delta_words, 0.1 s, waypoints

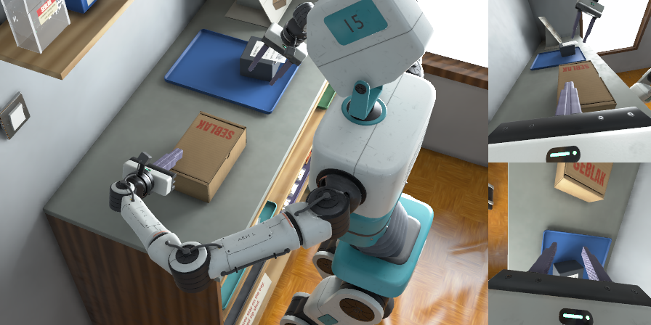R 42 1318 1432, -44 89 11, -82 -45 34, 64. L -194 1335 1133, 42 38 83, 89 0 -45, 0. Base. Camera 2309, -1 77 64, 100 1 0

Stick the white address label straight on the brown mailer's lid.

R right 30 up 1 away 73 tipaway 6 cw 1 tipright 1 close 15 L up 1 near 1 tipaway 0 B500500500
